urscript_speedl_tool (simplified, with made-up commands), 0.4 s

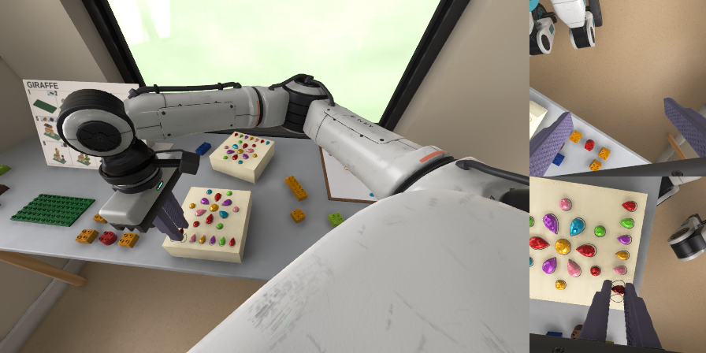R -189 362 187, 0 100 0, -10 0 -99, 18. L -396 169 -38, 0 100 0, -80 0 -61, 128. Base. Head -37 46. Camera 467, 0 72 70, 100 0 0

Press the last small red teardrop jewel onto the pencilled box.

right: speedl(in_tool([-0.002, 0.000, 0.002, 0.00, 0.00, 0.00]), a=5)
right: rq_move(255)
left: speedl(in_tool([0.000, 0.000, 0.000, 0.00, 0.00, 0.00]), a=5)
left: rq_move(0)
set_base([0.000, 0.000, 0.000])
set_head([0.00, 0.00])
